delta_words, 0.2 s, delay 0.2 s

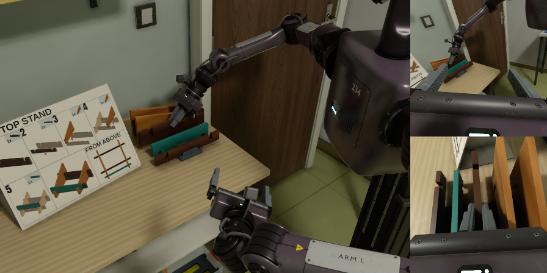R -118 821 1201, -60 68 -42, -57 1 82, 12. L 84 624 669, 13 11 99, 94 32 -16, 110. Base. Camera 904, 0 59 81, 100 0 0

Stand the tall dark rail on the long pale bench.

R left 2 up 78 near 33 tipnear 1 tipright 2 close 12 L right 0 tipaway 0
